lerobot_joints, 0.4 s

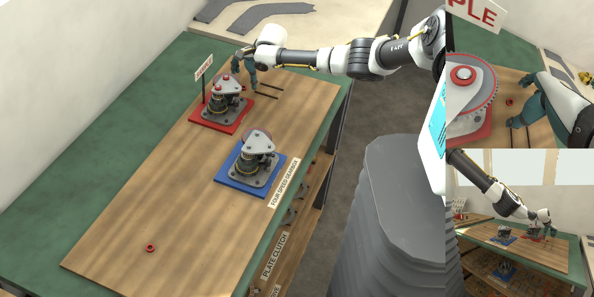R joints 12 46 50 24 -42 39, 381 -707 55, 0 0 -100, 58 -81 0, 86, tips 15 -4 124, 23 97 126, 6 97 126, -10 40 66, -21 39 60. Torso joints 420. Camera 421 648 1074, 2 -71 -70, -100 -3 1
{"j1.pos": 12.4, "j2.pos": 45.8, "j3.pos": 50.3, "j4.pos": 23.5, "j5.pos": -42.4, "j6.pos": 38.7, "grip.pos": 90, "thumb_x.pos": 15.2, "thumb_y.pos": -3.9, "thumb_z.pos": 124.2, "index_x.pos": 23.4, "index_y.pos": 97.3, "index_z.pos": 125.5, "middle_x.pos": 6.3, "middle_y.pos": 97.2, "middle_z.pos": 125.5, "ring_x.pos": -9.9, "ring_y.pos": 40.0, "ring_z.pos": 66.1, "little_x.pos": -21.0, "little_y.pos": 39.3, "little_z.pos": 59.6, "t1.pos": 419.7}

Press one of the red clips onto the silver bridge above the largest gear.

{"j1.pos": 11.5, "j2.pos": 46.7, "j3.pos": 52.4, "j4.pos": 24.1, "j5.pos": -43.4, "j6.pos": 39.7, "grip.pos": 90, "thumb_x.pos": 15.5, "thumb_y.pos": -4.7, "thumb_z.pos": 124.7, "index_x.pos": 23.5, "index_y.pos": 97.4, "index_z.pos": 125.0, "middle_x.pos": 6.3, "middle_y.pos": 97.1, "middle_z.pos": 125.5, "ring_x.pos": -9.9, "ring_y.pos": 39.8, "ring_z.pos": 66.4, "little_x.pos": -21.2, "little_y.pos": 39.3, "little_z.pos": 59.2, "t1.pos": 399.2}
